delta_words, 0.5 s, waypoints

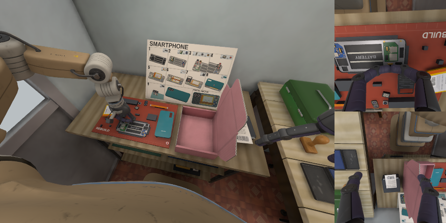R 290 266 91, 0 100 0, -97 0 25, 126, tips 0 -74 146, 0 74 147. L -208 526 323, 0 100 0, -98 0 21, 0, tips 0 7 130, 0 -6 130. Base. Camera 542, 0 80 59, 100 0 0

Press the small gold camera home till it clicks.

R right 1 near 1 L down 17 near 1 tipaway 0t500491494i500514491 B500499500
